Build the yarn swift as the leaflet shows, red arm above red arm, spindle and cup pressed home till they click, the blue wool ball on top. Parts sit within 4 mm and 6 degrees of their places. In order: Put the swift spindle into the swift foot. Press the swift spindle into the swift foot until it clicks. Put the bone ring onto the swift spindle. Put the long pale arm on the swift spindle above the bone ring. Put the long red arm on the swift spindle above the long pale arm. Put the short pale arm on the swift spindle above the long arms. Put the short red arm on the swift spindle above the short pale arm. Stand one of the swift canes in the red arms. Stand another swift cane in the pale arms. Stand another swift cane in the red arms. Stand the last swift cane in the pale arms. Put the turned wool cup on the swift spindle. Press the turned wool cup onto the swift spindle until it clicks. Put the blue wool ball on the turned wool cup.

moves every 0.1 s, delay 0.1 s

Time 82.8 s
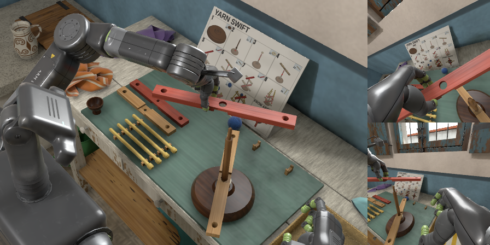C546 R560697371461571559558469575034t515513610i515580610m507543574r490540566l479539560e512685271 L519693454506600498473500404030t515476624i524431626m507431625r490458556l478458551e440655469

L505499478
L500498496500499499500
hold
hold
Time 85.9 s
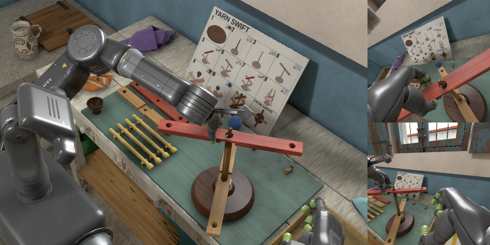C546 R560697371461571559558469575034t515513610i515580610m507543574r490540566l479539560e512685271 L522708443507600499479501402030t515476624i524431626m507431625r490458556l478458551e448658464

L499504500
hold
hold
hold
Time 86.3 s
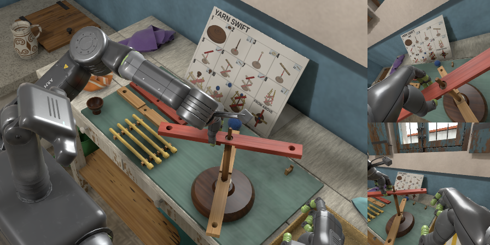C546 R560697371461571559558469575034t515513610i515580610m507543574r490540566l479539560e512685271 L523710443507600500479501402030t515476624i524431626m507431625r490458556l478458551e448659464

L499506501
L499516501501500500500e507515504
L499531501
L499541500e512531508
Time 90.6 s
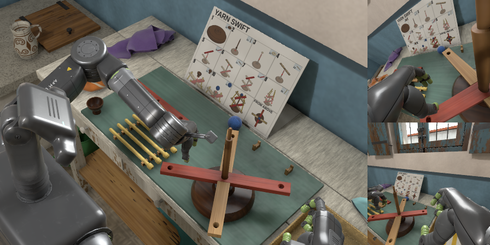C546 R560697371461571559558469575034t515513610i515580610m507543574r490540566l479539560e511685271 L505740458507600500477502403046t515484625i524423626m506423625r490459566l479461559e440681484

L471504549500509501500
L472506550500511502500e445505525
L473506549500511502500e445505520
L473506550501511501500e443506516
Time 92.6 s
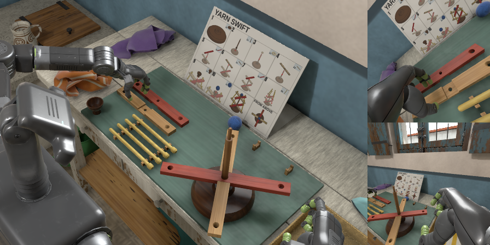C546 R560697371461571559558469575034t515513610i515580610m507543574r490540566l479539560e512686271 L460760536500600500427500432045t515483625i524424626m506424625r490459566l479461559e368695499

L500514500
L500519500500501500500
L500516501
L500511501
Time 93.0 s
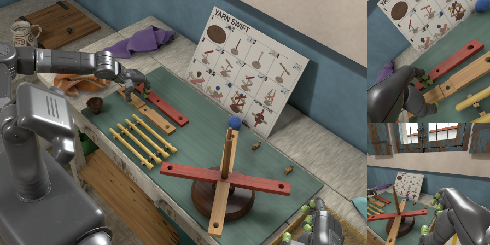C546 R560697371461571559558469575034t515513610i515580610m507543574r490540566l479539560e512686271 L460765536500600500427500432045t515483625i524424626m506424625r490459566l479461559e369697499

L500510500
L500510499
L500510500
L500507500
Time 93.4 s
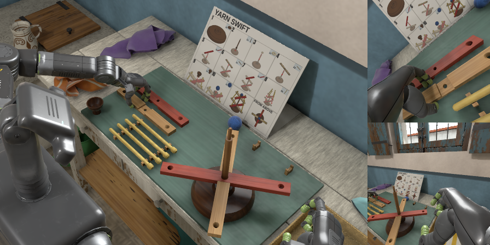C546 R560697371461571559558469575034t515513610i515580610m507543574r490540566l479539560e512686271 L461769536500600500427500432045t515483625i524424626m506424625r490459566l479461559e370698499

L499504500
L499503500499500500500
hold
Lt500495500i500507500m500504501
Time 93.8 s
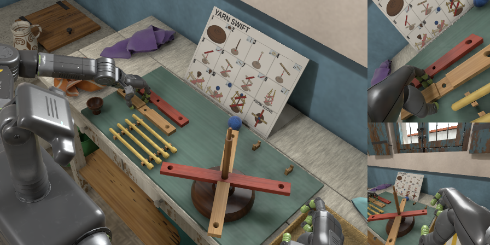C546 R560697371461571559558469575034t515513610i515580610m507543574r490540566l479539560e512686271 L461770536501600501427501432044t515483625i524424626m506425625r490459566l479461559e370699499

hold
Lt500495499i500507499m500505500
Lt500495499i500508499m500506499
Lt500500499i500502500m500506500
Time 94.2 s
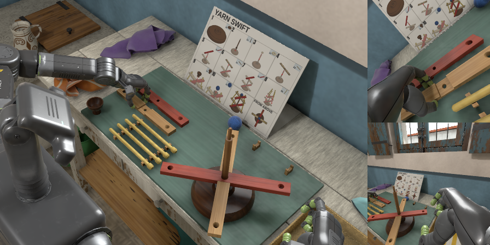C546 R560697371461571559558469575034t515513610i515580610m507543574r490540566l479539560e512686271 L461770536501600501427501432035t515479624i524430626m506428626r490459566l479461559e370699499

Li500501500m500499500
L499501500t501489498i499505498m500503498r500500499l500500499
Lt502478495i498511497m500508497r500500497l501500498
Lt502471492i498515496m499512496l501500497
Li498515496m499512496r500500497
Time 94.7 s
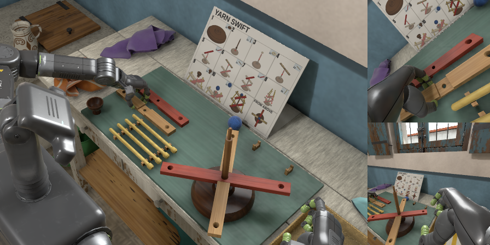C546 R560697371461571559558469575034t515513610i515580610m507543574r490540566l479539560e512686271 L461771536500600500427500432032t515478624i524431625m507431625r490459565l479461559e370699500

Lm499512496r500500497l501499497
hold
Li498515496r500500497l500500498
Ll500500498
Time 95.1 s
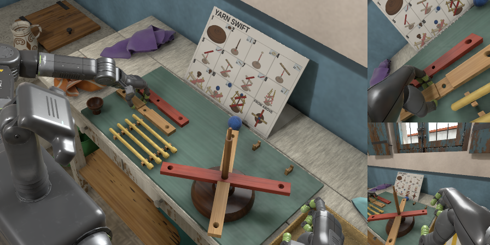C546 R560697371461571559558469575034t515513610i515580610m507543574r490540566l479539560e512686271 L461771536500600500427500432030t515477624i524432625m506432625r490459561l479460555e370699500

Lr500499497l500500498
hold
Lr500499497l500499498
L500501501
hold
Lr500499499l500499499
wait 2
L500488501
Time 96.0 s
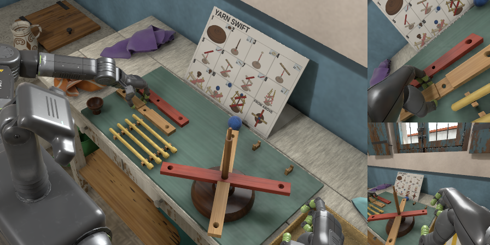C546 R560697371461571559558469575034t515513610i515580610m507543574r490540566l479539560e512686271 L461771536500600500427500432030t515477624i523432626m506432625r490458556l478459551e370699500

L500475500e497490499
L502465498e495485498
L504463494500501500500
L511460487500504500500
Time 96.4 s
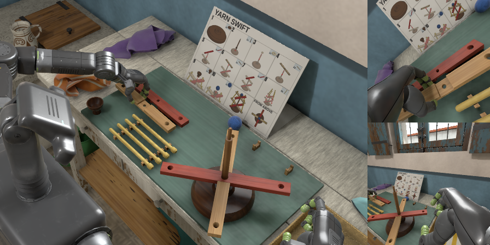C546 R560697372461571559558469575034t515513610i515580610m507543574r490540566l479539560e512686271 L461763536500600500427500432030t515477624i523432626m506432625r490458556l478459551e369696499

L518460479499507500500
L524460472499509500500
L526461469499510500500
L526462468500510500500
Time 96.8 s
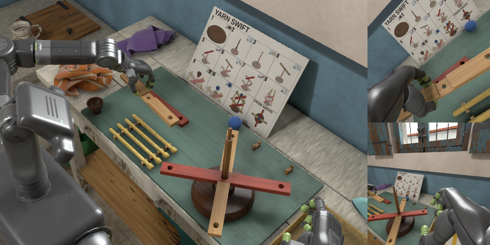C546 R560697371461571559558469575034t515513610i515580610m507543574r490540566l479539560e512685271 L468747529500600500421500438030t515477624i523432626m506432625r490458556l478459551e371691499

Re500501500 L527461468499510500500e519482501
L527461468499510500500e520479500
L526463469499510500500
L527462468499510499500
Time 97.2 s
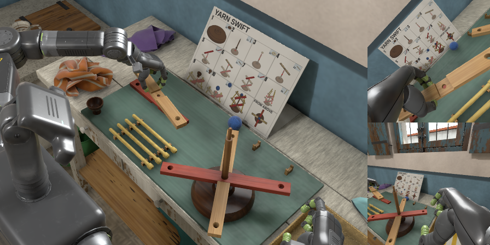C546 R560697371461571559558469575034t515513610i515580610m507543574r490540566l479539560e512686271 L478732516500600499414499450030t515477624i523432626m506432625r490458556l478459551e378684500

L527462468499510499500
L526462468499510500500
L526462468499510500500
L526461468499510499500e528479493
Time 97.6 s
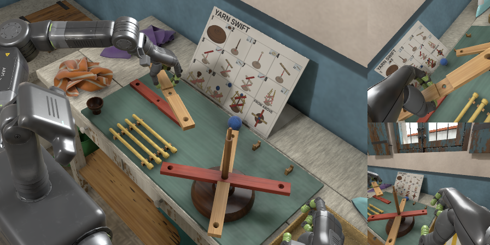C546 R560697371461571559558469575034t515513610i515580610m507543574r490540566l479539560e512686271 L490717503500600498407499463030t515477624i523432626m506432625r490458556l478459551e389678499

L526463469499510499500e529479491
L527464468499511499500
L527467466499511500500
L530470464499512500500
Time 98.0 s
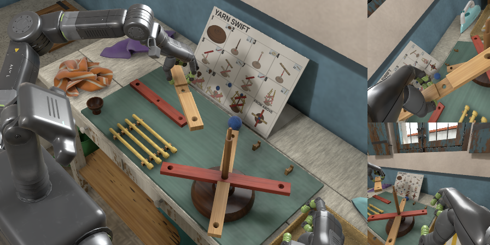C546 R560697371461571559558469575034t515513610i515580610m507543574r490540566l479539560e512686271 L501703490500600497403499476030t515477624i523432626m506432625r490458556l478459551e401670496

L531477462500512499500e536486485
L533485460499513499500
L533491459499513499500
L534497458499513500500
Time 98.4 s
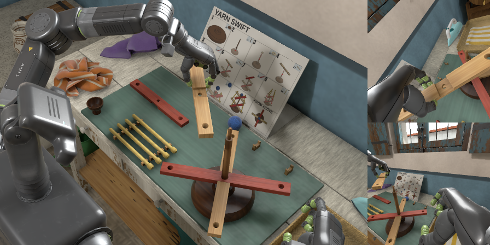C546 R560697371461571559558469575034t515513610i515580610m507543574r490540566l479539560e512686271 L514693474500600497400500494030t515477624i523432626m506432625r490458556l478459551e416664491

L535500458499513499500
L535501458499513499500e541501476
L532502461499512499500e537501475
L520500474500508499500
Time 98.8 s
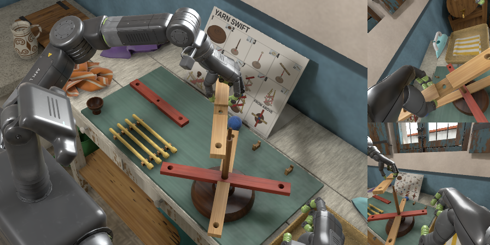C546 R560697371461571559558469575034t515513610i515580610m507543574r490540566l479539560e512686271 L529693457499600495401500512030t515477624i523432626m506432625r490458556l478459551e433665483

hold
hold
hold
hold
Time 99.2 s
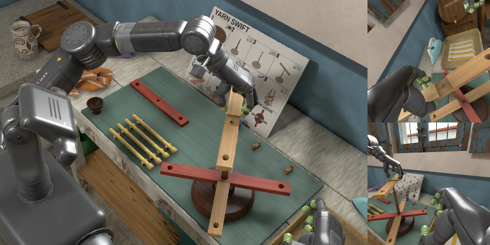C546 R560697371461571559558469575034t515513610i515580610m507543574r490540566l479539560e512686271 L535693450499600496402500519030t515477624i523432626m506432625r490458556l478459551e439666478

hold
hold
L499498499
hold
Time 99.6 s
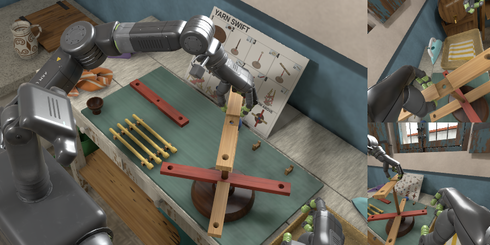C546 R560697371461571559558469575034t515513610i515580610m507543574r490540566l479539560e512686271 L535693450499600496402500519030t515477624i523432626m506432625r490458556l478459551e439666478

hold
L498498500
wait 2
L497504501499500500500
L497510501498501500500
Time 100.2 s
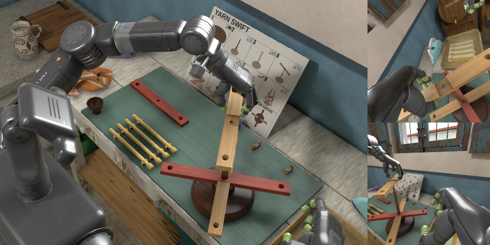C546 R560697371461571559558469575034t515513610i515580610m507543574r490540566l479539560e512686271 L535693450499600496402500519030t515477624i523432626m506432625r490458556l478459551e439665478

L497512501
L498510500
L499509500
L499510500
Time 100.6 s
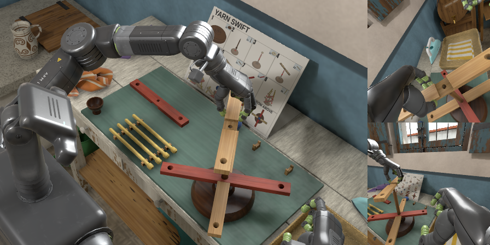C546 R560697371461571559558469575034t515513610i515580610m507543574r490540566l479539560e512686271 L534698450499600494402501520030t515477624i523432626m506432625r490458556l478459551e438668480

L499510500
L498510500
L498510500
L498510500
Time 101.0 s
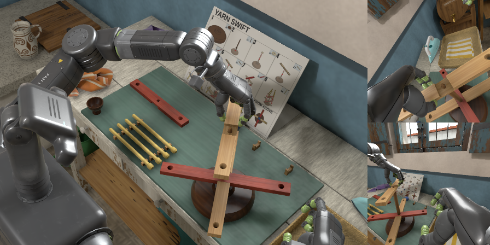C546 R560697371461571559558469575034t515513610i515580610m507543574r490540566l479539560e512686271 L534702450499600494402501520030t514477624i523432626m506432625r490458556l478459551e438670482

L499510500
L499508500
hold
L498500500
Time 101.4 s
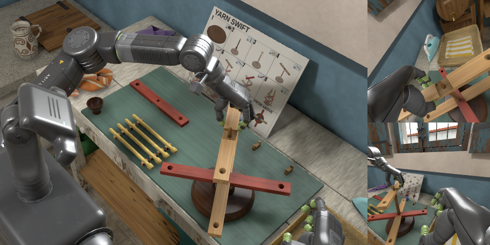C546 R560697371461571559558469575034t515513610i515580610m507543574r490540566l479539560e512686271 L534707450499600494402500520030t514477624i523432626m506432625r490458556l478459551e438673483

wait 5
L498498501
hold
hold
hold
Lt501486497i500508498m500506498
Lt501500500i500501500m500501500
Lt500501500i500499500m500499500
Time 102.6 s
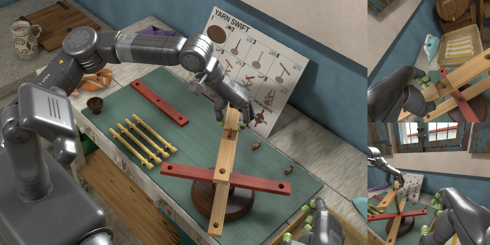C546 R560697371461571559558469575034t515513610i515580610m507543574r490540566l479539560e512686271 L534707450499600494402500520031t515477624i523432626m506432625r490458556l478459551e438673483

Lt500501500i499498500m500498500
Lt499501500i500498500m500497500
Lt499502500i500497500m500497500
Lt500506500i500493500m500494500r500500503l500501503
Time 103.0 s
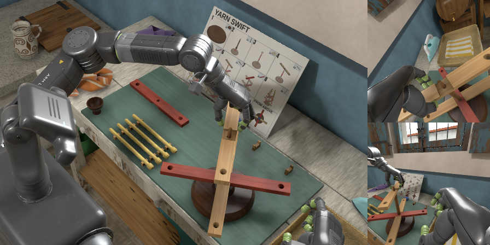C546 R560697371461571559558469575034t515513610i515580610m507543574r490540566l479539560e512686271 L534706450499600494402501520036t515480624i523429626m506429625r490458556l478459551e437673483

Lt500504500r500501504
Lm500496500r500503504l501502506
Lr500501505l501501503
hold
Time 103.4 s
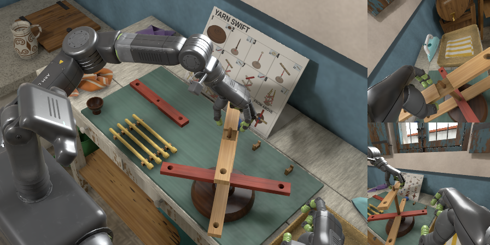C546 R560697371461571559558469575034t515513610i515580610m507543574r490540566l479539560e512686271 L534706450499600494402501520046t515484624i523423626m506424625r490459560l478460554e437673483

Lr500500504l500500502
Li501500499r500500502
Lr500500502
Lr500500502l500500502
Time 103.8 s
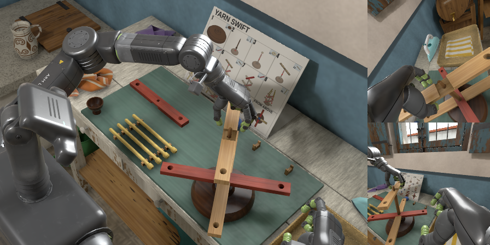C546 R560697371461571559558469575034t515513610i515580610m507543574r490540566l479539560e512686271 L534707450499600494402501520047t514484624i524423625m506423625r490460565l478461558e438673483

L499497501
L499485505
L498473512l501500501e499488495
L490471525e492488501
L479478537e480494511
